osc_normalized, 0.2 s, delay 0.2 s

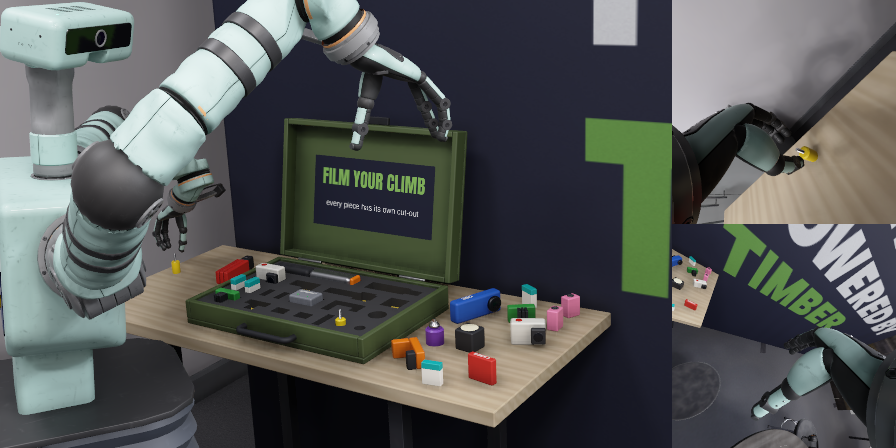R 376 -444 526, 0 0 -100, 100 0 0, 81, tips 13 -10 103, 18 89 104, 3 90 105. L 303 766 65, 0 0 -100, 57 -82 0, 32, tips 13 -17 105, 18 -62 105, 3 -62 105. Base. Camera -65 -1540 780, 30 91 -29, 94 -33 -6

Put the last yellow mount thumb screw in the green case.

[0.000, 0.000, 0.000, 0.000, 0.000, 0.000, -1.00, 0.000, 0.000, 0.000, 0.000, 0.000, 0.000, 0.000, 0.000, 0.000, 0.003, 0.001, -0.030, 0.000, 0.000, 0.000, 0.20, 0.000, 0.000, 0.000, 0.000, 0.000, 0.000, 0.000, 0.000, 0.000, 0.000, 0.000, 0.000]
